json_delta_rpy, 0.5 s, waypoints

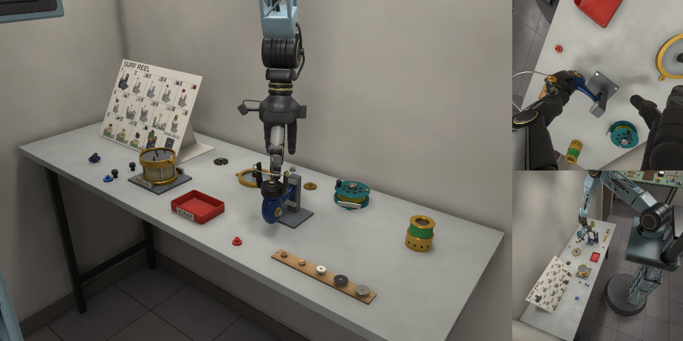R 604 -235 140, -16 -9 -98, 84 52 -18, 110, tips 0 -63 177, 30 123 158, 0 71 178, -30 123 158. Base. Camera -222 -830 619, 70 56 -44, 63 -78 0

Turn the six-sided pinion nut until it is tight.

{"arm": {"position": {"x": -17.6, "y": -22.0, "z": -3.1}, "rotation": {"roll": 0.1, "pitch": -0.2, "yaw": -5.7}, "grip": 0.86, "thumb": {"thumb_x": 0.0, "thumb_y": -21.2, "thumb_z": -3.7}, "index": {"index_x": 0.0, "index_y": 1.7, "index_z": -1.6}, "middle": {"middle_x": 0.0, "middle_y": -0.4, "middle_z": 0.0}, "ring": {"ring_x": 0.0, "ring_y": 2.2, "ring_z": -2.3}}}
